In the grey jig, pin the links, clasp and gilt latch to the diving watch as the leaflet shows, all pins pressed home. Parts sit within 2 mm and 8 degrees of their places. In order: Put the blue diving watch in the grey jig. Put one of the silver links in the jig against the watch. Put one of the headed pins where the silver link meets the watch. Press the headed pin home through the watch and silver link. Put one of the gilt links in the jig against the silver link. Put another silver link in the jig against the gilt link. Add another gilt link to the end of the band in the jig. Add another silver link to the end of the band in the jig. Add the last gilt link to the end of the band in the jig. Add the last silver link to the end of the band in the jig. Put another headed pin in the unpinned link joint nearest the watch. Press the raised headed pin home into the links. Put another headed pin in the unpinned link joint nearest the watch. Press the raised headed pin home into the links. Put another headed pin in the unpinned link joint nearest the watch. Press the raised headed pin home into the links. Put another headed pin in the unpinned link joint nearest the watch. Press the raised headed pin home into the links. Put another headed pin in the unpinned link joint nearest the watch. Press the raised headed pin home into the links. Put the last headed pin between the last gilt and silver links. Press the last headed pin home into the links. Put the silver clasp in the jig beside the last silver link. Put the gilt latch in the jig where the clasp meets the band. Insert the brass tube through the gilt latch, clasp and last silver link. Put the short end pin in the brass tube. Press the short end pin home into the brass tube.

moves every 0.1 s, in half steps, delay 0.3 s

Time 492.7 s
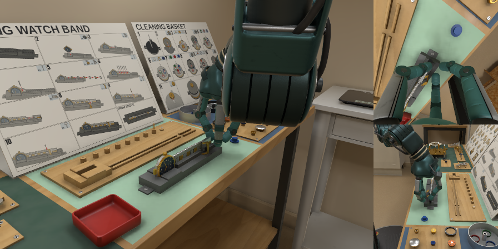C520 R518567401500600501580500440018t500483653i515509653m485509653e520520326

R529504478517500525500
R526512461525500533500
R511518450528500536500
R496520450527500538500
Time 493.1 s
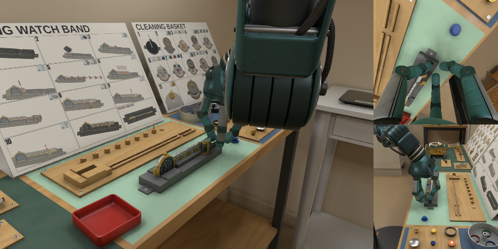C520 R520568400494600504580507440021t500481653i516509653m484509652e520521325

R485518459526500535500
R482514470516500522500
R485508485
R488504497
